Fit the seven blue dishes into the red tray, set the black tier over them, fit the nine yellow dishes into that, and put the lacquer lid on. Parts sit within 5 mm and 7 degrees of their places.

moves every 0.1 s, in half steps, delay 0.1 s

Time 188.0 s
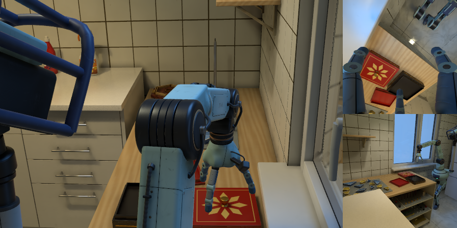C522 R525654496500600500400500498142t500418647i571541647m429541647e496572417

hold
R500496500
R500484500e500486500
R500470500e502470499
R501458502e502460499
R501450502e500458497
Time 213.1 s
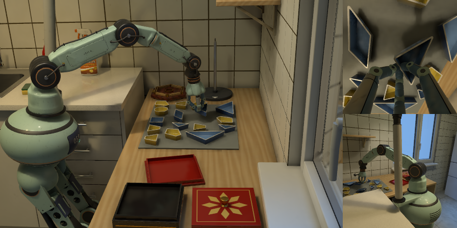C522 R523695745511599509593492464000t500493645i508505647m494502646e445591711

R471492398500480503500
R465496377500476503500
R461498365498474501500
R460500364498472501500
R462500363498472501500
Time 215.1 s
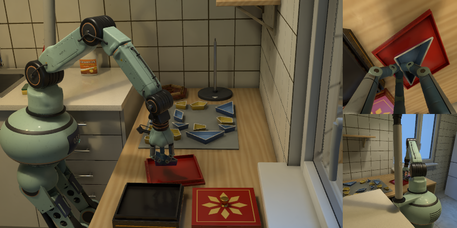C522 R483693608500599514583492555000t500493645i508505646m494502646e429576639

R492536471498494501500
R497526490
R499514498t500519487i471482475
hold
hold
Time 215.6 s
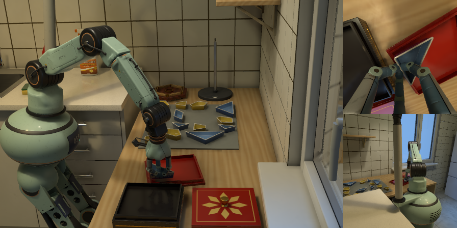C522 R480700599499599514580493560000t500493645i508505646m494502646e430582634

hold
R501500502
Rt500520487
hold
hold
R500502497502498499500
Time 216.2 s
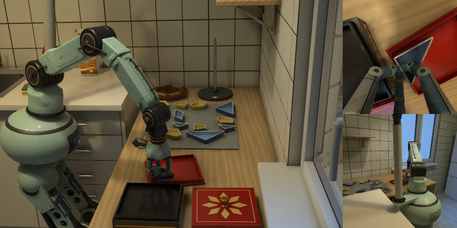C522 R480700599499599514580493560000t500493645i508505646m494502646e430582634

R499506496504496499500
R500508497504496499500
R502508499
R500510500500498500500
R500510500
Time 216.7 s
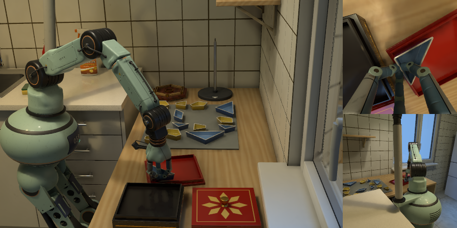C522 R481701599499599516578491562000t500493645i508505646m494502646e430584632

R500508500
R500508500
R500508500
R500508500
R500506500
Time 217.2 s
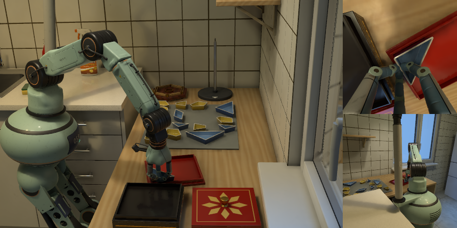C522 R480704599499599516578491562000t500493645i508505646m494502646e431586632

R500504500
hold
hold
Rt500511494i484490489m514493490
Rt500499500i499500500m501500500
Rt500498500i502501500m498501500
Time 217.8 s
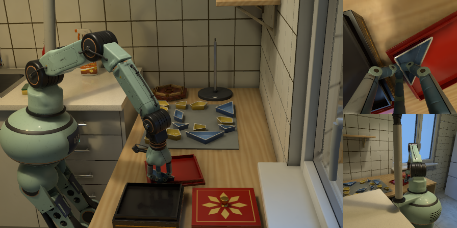C522 R480705599499599516578491562000t500493645i508505647m494502646e431587632

Rt500496500i503502500m497502500
Rt500494500i505503499m493504500
Rt500494501m493505501
Rt500493501m493506501
Rt500494501m494505501
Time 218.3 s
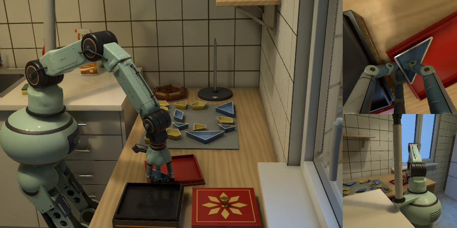C522 R480705599499599516578491562013t500486646i514508646m488506646e431587632

Rt500495501m495505501
Rt500499500
Rt500501500
Rt500502500m498502502
hold
R500498500
R500492500m498501502
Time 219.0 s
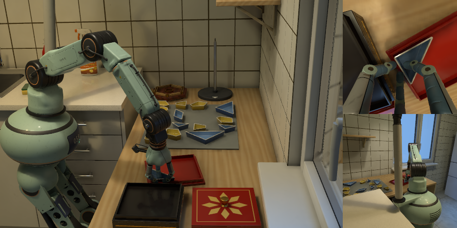C522 R480705598499599516578491562019t500483646i515509646m484510646e431587632

R501478502m499500501
R501460502m502498499
R505458514500504500500
R513468533500512500500
R528482562500520500500
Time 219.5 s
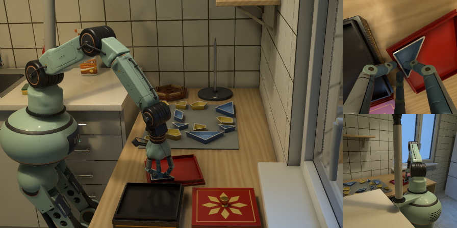C522 R481698600499599516579491561019t500483646i515509646m484509647e430582634

R543492594498530501500
R552498619498538501500
R557500628500540500500
R559500634502542499500
R559500634502544499500
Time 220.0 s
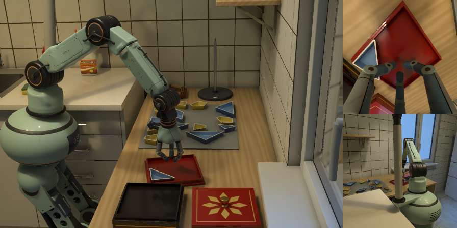C522 R493695626503599514593492536019t500483646i515509646m485509647e434575648

R556500634502544499500
R558500633502542499500
R559500634503542498500
R558500633503542498500
R553504621503540498500i500499500
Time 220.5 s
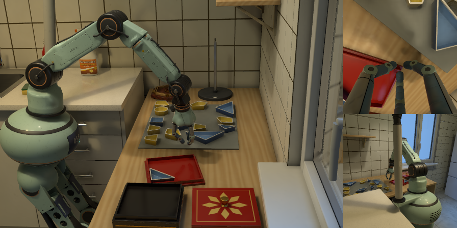C522 R509695663509599513600492496019t500483646i515509646m485509647e440575668

R545514604504534499500
R532520574504524499500
R518520539503514498500
R508514517
hold
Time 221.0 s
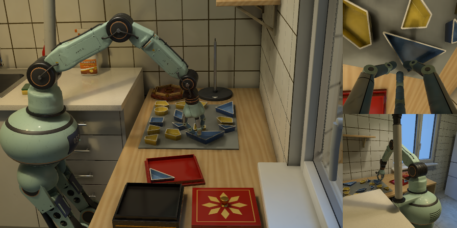C522 R519699686513598512595491470019t500483646i515508646m485509647e445581680

R500502500500500500500
hold
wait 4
R500502500
R501506502
R501510502
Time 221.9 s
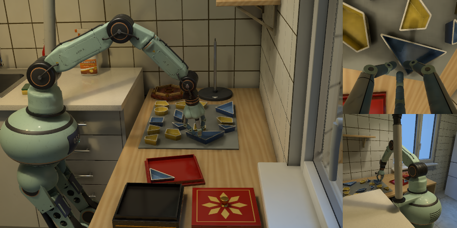C522 R520700687513598512595491469019t500483646i515508646m485509647e446582680

R501510502
R501512502
R501512502
R500512500
R500512500
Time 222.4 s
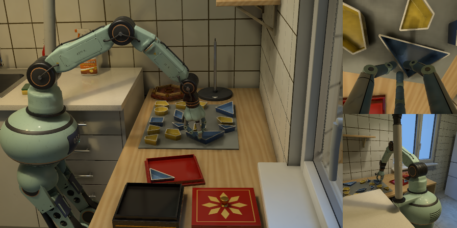C522 R520703687513598512595491469019t500483646i515508646m485509647e447584681

R500512500t500505500i496498500m504497500
R500510500
R500508500t500505500i496498500m505497500
Rt500505500i495498500m505498500
Rt500499500i496498500m505498500
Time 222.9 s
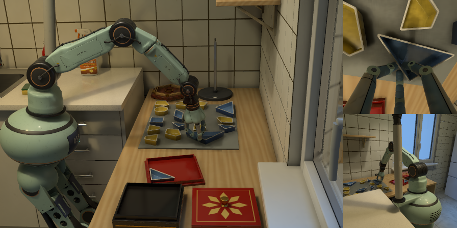C522 R520706687513598512595491469009t500488647i511506647m489506647e448585680

Ri495498500m505497500
Ri500500499m506497499
Rt500505498i493496496m507496496
Rt500515493i483490488m517491488
R498498501t500522488i473485480m525487479
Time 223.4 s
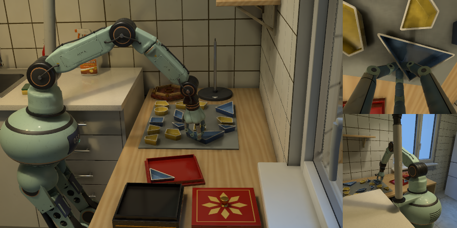C522 R520706687513598512595491469003t500489646i510505647m493502647e448586680

R500490500t500521487i471484477m527487477
R500476500m526487478
R500458500
R496452495
R493458488
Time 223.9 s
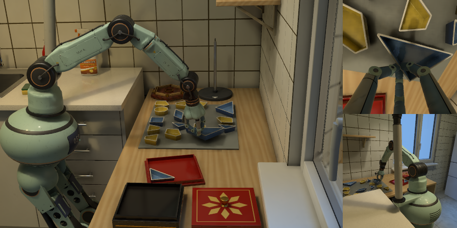C522 R520699687513598512595491469000t500493645i508504646m494502645e446582681

R481472469500498500500
R464486444500494500500
R451496421500492500500
R441498404500492500500
R435500396500492500500
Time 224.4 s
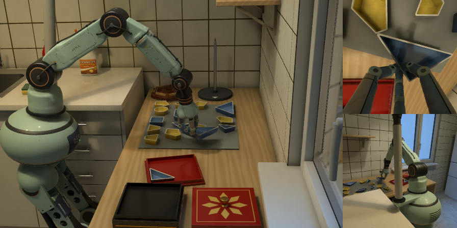C522 R511694673513598512596491473000t500493645i508505646m494502645e441574675

R432500396500492500500
R433500395500492500500
R433500395500492500500
R435498401500492500500
R440500410500492500500
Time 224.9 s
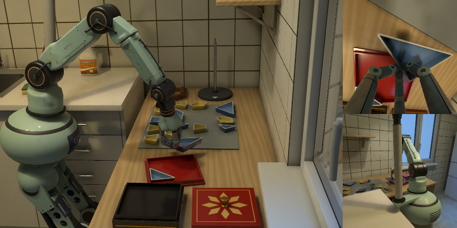C522 R493694645513598514598490481000t500493645i508505646m494502645e433568659

R455506429498494501500
R473518455498496501500
R484524477
R494522492
R499514498
